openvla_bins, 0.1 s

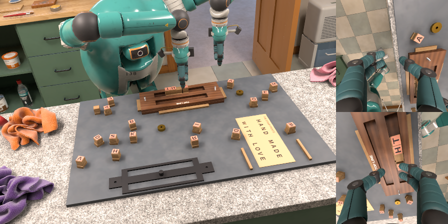R 56 -117 1240, 9 80 59, 5 -60 80, 30, tips 0 -24 145, 12 23 146, -12 23 147. L 208 -215 1337, 9 80 59, -6 60 -80, 31, tips 0 25 146, 12 -24 147, -12 -23 147. Base. Camera 1605, -9 -80 -60

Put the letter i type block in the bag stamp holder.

128 128 128 128 128 128 61 128 128 128 128 128 128 128 128 128 128 128 128 128 128 128 63 128 128 128 128 128 128 128 128 128 132 141 118
